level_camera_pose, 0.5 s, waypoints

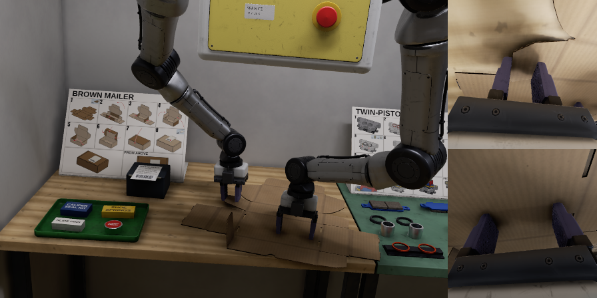R 236 646 1201, -3 99 -13, 96 0 -26, 79. L 60 631 1375, 7 100 -2, 96 -7 -26, 31. Base. Camera 664, 2 33 94, 100 -6 0
R559662550497599487596500474079 L515658594507600498596493474031 B500500500

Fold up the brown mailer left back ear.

R559664550496599486597500474080 L533646589514599496596485475030
